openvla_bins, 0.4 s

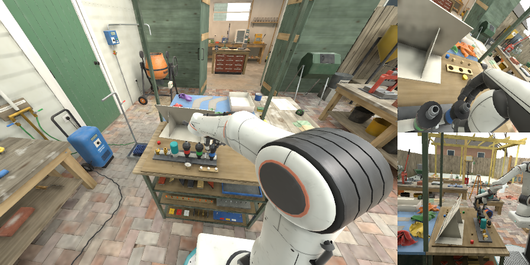R 84 88 798, 2 76 65, 67 -49 56, 41, tips 22 33 177, 33 96 178, 9 96 178, -14 61 79, -31 59 72. Base. Head 6 40. Camera 711, 0 -77 -64

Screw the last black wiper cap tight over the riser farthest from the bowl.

128 128 128 127 174 165 49 128 128 128 128 128 128 128 128 128 128 128 128 128 128 128 128 128 128 128 128
